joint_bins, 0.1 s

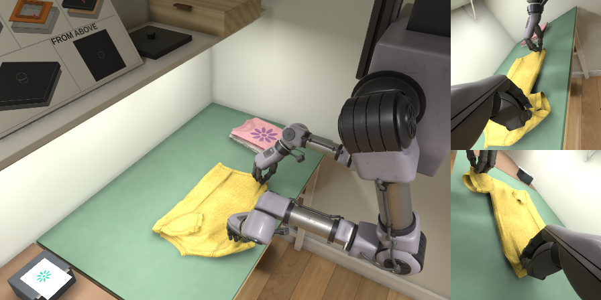R joints -11 -9 103 20 -65 -52, 384 -143 25, 3 1 -100, 72 69 3, 0, tips 15 49 120, 21 55 125, 5 56 125, -11 52 122, -29 53 110. L joints -26 -10 119 22 -65 -56, 305 152 53, 8 -1 -100, -71 70 -7, 0, tips 15 -45 122, 21 -58 126, 5 -56 125, -11 -51 122, -29 -52 109. Torso joints 644. Base. Camera -2 786 938, 41 -68 -61, -85 -52 1

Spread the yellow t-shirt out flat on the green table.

129 128 129 128 127 129 0 128 128 128 128 128 128 128 127 128 128 128 128 128 128 128 129 128 130 128 126 129 0 128 127 127 128 128 128 128 128 128 128 128 128 128 128 128 128 128 128 128
